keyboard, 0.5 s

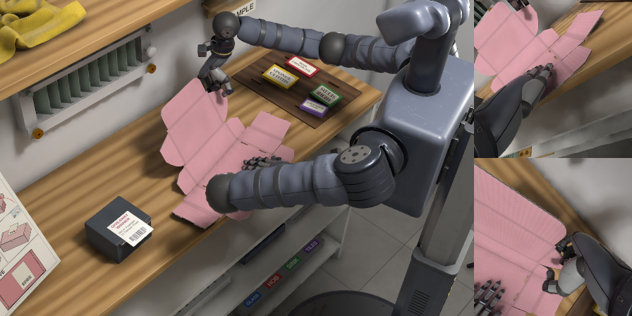R 11 1288 1531, 39 85 -36, -73 53 43, 18, tips 17 24 106, 17 71 108, 6 43 74, -10 41 66, -21 39 59. L 177 1443 1340, -15 98 13, 77 20 -61, 32, tips 55 -104 74, 27 -145 95, 3 -156 98, -19 -146 96, -40 -123 85. Base. Camera 2268, 3 70 71, 100 -5 0

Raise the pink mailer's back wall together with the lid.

R> d56 r17 s34 i11 j19 x1 L> x16 index 0 1 1 middle 1 6 3 ring 1 -1 0
